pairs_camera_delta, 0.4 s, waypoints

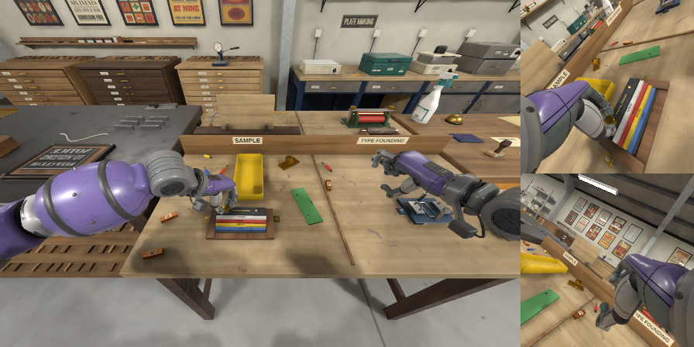R 306 8 457, -26 21 94, -33 -94 12, 28, tips 16 17 107, 16 76 108, 6 43 74, -10 40 66. L -103 99 516, -1 75 66, -60 52 -61, 16, tips 15 -31 124, 24 -62 125, 6 -61 125, -10 -41 59. Base. Head 0 42. Camera 1364, 0 -74 -67

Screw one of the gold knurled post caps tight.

R: position x=+0 y=+0 z=+0 grip=+1 thumb thumb_x=+0 thumb_y=+0 thumb_z=+0 index index_x=+0 index_y=+0 index_z=+0 middle middle_x=+0 middle_y=+0 middle_z=+0 ring ring_x=+0 ring_y=+0 ring_z=-1 | L: position x=+1 y=+1 z=-1 rotation rx=-0.3 ry=+29.6 rz=+25.3 grip=-15 thumb thumb_x=+0 thumb_y=-13 thumb_z=-4 index index_x=-1 index_y=+7 index_z=-2 middle middle_x=+0 middle_y=+6 middle_z=-3 ring ring_x=+0 ring_y=-1 ring_z=-3 | base forward=+0 left=+0 turn_left=+0.0
